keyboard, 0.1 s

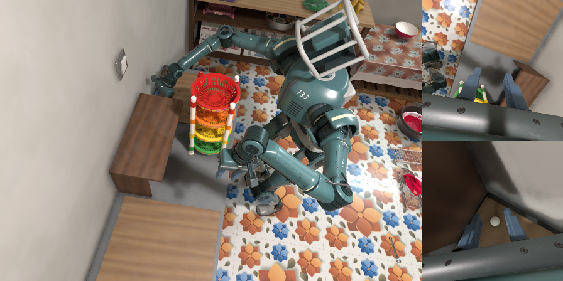R -199 1142 985, -48 82 -32, -56 -1 83, 40. L 112 803 403, -24 97 -1, -97 -24 -3, 40. Base. Camera 1219, 7 83 55, 100 -8 0

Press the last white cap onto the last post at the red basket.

R> f9
